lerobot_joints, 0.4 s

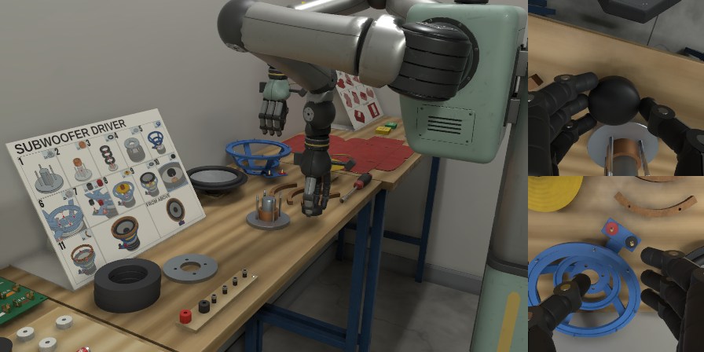R joints 118 34 -130 89 -67 23 48, 588 -274 1022, -1 0 -100, -6 100 0, 48, tips 0 -34 145, 23 32 147, 0 32 147, -23 32 147. L joints 99 1 -114 114 -65 -1 120, 357 -33 904, 0 1 -100, -17 98 1, 46, tips 0 31 145, 23 -25 146, 0 -33 147, -23 -26 146. Torso joints 782. Base. Camera -92 1073 1380, 44 -84 -32, -88 -48 3
{"right_j1.pos": 117.7, "right_j2.pos": 34.3, "right_j3.pos": -129.9, "right_j4.pos": 89.5, "right_j5.pos": -66.9, "right_j6.pos": 23.0, "right_j7.pos": 48.4, "right_grip.pos": 38, "right_thumb_x.pos": 0.0, "right_thumb_y.pos": -34.0, "right_thumb_z.pos": 145.1, "right_index_x.pos": 23.0, "right_index_y.pos": 31.8, "right_index_z.pos": 147.0, "right_middle_x.pos": 0.0, "right_middle_y.pos": 31.8, "right_middle_z.pos": 147.0, "right_ring_x.pos": -23.0, "right_ring_y.pos": 31.8, "right_ring_z.pos": 147.0, "left_j1.pos": 98.7, "left_j2.pos": 1.1, "left_j3.pos": -114.2, "left_j4.pos": 113.7, "left_j5.pos": -65.2, "left_j6.pos": -1.5, "left_j7.pos": 120.4, "left_grip.pos": 37, "left_thumb_x.pos": 0.0, "left_thumb_y.pos": 30.7, "left_thumb_z.pos": 145.0, "left_index_x.pos": 23.0, "left_index_y.pos": -25.3, "left_index_z.pos": 146.1, "left_middle_x.pos": 0.0, "left_middle_y.pos": -33.3, "left_middle_z.pos": 147.0, "left_ring_x.pos": -23.0, "left_ring_y.pos": -25.7, "left_ring_z.pos": 146.2, "t1.pos": 782.2, "forward.pos": 0.0, "left.pos": 0.0, "turn_left.pos": 0.0}

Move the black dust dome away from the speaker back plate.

{"right_j1.pos": 117.8, "right_j2.pos": 34.4, "right_j3.pos": -129.9, "right_j4.pos": 89.5, "right_j5.pos": -66.9, "right_j6.pos": 23.0, "right_j7.pos": 48.4, "right_grip.pos": 38, "right_thumb_x.pos": 0.0, "right_thumb_y.pos": -34.4, "right_thumb_z.pos": 145.0, "right_index_x.pos": 23.0, "right_index_y.pos": 31.3, "right_index_z.pos": 146.4, "right_middle_x.pos": 0.0, "right_middle_y.pos": 31.3, "right_middle_z.pos": 146.4, "right_ring_x.pos": -23.0, "right_ring_y.pos": 31.3, "right_ring_z.pos": 146.4, "left_j1.pos": 102.2, "left_j2.pos": 17.2, "left_j3.pos": -119.2, "left_j4.pos": 124.9, "left_j5.pos": -63.1, "left_j6.pos": -4.4, "left_j7.pos": 113.6, "left_grip.pos": 25, "left_thumb_x.pos": 0.0, "left_thumb_y.pos": 23.0, "left_thumb_z.pos": 143.6, "left_index_x.pos": 23.0, "left_index_y.pos": -24.7, "left_index_z.pos": 146.0, "left_middle_x.pos": 0.0, "left_middle_y.pos": -23.2, "left_middle_z.pos": 145.5, "left_ring_x.pos": -23.0, "left_ring_y.pos": -24.4, "left_ring_z.pos": 146.1, "t1.pos": 782.1, "forward.pos": -0.1, "left.pos": -0.1, "turn_left.pos": 0.0}
